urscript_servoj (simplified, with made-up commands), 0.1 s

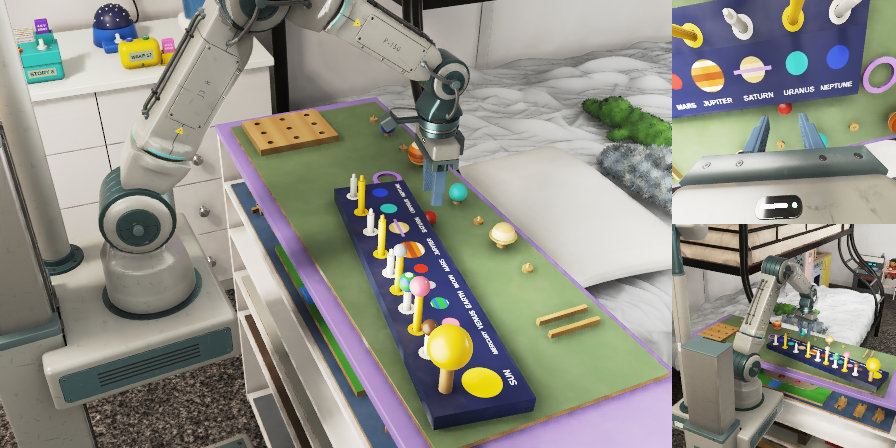R joints 10 27 5 98 -2 55 10, 569 -56 79, 0 1 -100, 25 97 1, 42. Torso joints 543. Base. Camera -49 -999 754, 34 76 -56, 91 -42 -1
servoj([0.1818, 0.4680, 0.0916, 1.7184, -0.0435, 0.9606, 0.1800])
rq_move(158)
set_torso([0.543])
set_base([0.000, 0.000, 0.0000])

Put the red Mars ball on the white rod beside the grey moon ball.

servoj([0.1854, 0.4912, 0.1010, 1.7326, -0.0524, 0.9241, 0.1381])
set_base([0.000, 0.000, -0.0003])
